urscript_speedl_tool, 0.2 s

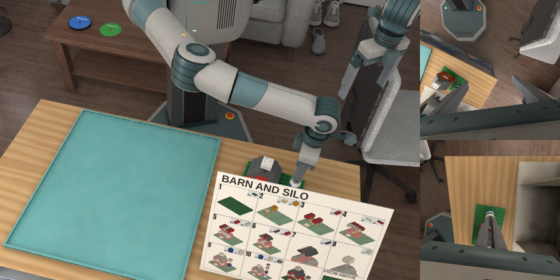R 314 951 627, 0 100 0, -36 0 -93, 8. L 484 776 817, 0 100 0, 92 0 40, 128. Base. Camera 1064, 5 79 61, 100 -6 0

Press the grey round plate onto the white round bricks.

speedl(in_tool([-0.005, 0.000, 0.048, 0.00, 0.00, 0.00]), a=5) # right
rq_move(237) # right
speedl(in_tool([0.000, 0.000, 0.000, 0.00, 0.00, 0.00]), a=5) # left
rq_move(0) # left
set_base([0.000, 0.000, 0.00])
